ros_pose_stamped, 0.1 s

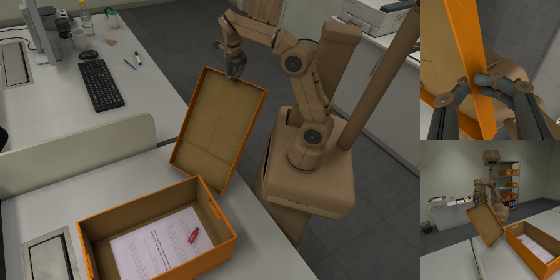R -104 -288 362, -33 13 -93, -85 40 36, 0, tips 0 -17 124, 10 -10 108, -10 -5 112. Camera 765 -175 928, -68 -15 -72, -27 96 6
pose: {position: {x: -0.1039, y: -0.2879, z: 0.3624}, orientation: {x: 0.529, y: -0.829, z: -0.148, w: 0.107}}
gripper: {position: 0.0000}
thumb: {thumb_x: 0.0000, thumb_y: -0.0172, thumb_z: 0.1244}
index: {index_x: 0.0097, index_y: -0.0105, index_z: 0.1085}
middle: {middle_x: -0.0097, middle_y: -0.0055, middle_z: 0.1122}

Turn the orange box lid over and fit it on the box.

pose: {position: {x: -0.0959, y: -0.2925, z: 0.3815}, orientation: {x: 0.582, y: -0.784, z: -0.171, w: 0.133}}
thumb: {thumb_x: 0.0000, thumb_y: -0.0019, thumb_z: 0.1182}
index: {index_x: 0.0097, index_y: -0.0102, index_z: 0.1073}
middle: {middle_x: -0.0097, middle_y: -0.0095, middle_z: 0.1102}
